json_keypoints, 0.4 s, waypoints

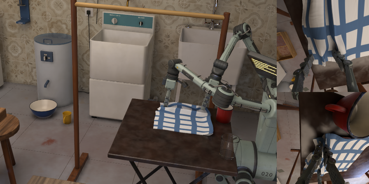R 470 119 820, 24 20 -95, 0 98 20, 4. L 675 101 797, 10 2 -99, 0 100 2, 68. Camera 584 1843 1664, 13 -90 -42, -98 -17 6
{"right": {"points": [441.4, 95.5, 933.8, 469.8, 107.4, 817.2, 469.7, 130.9, 822.1]}, "left": {"points": [662.3, 98.6, 916.2, 674.7, 144.7, 797.7, 674.8, 57.0, 796.1]}}

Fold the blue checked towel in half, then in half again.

{"right": {"points": [441.8, 95.4, 933.5, 470.1, 106.6, 816.7, 470.1, 131.6, 821.9]}, "left": {"points": [662.4, 101.2, 912.2, 674.8, 153.4, 793.8, 675.0, 53.7, 792.0]}}
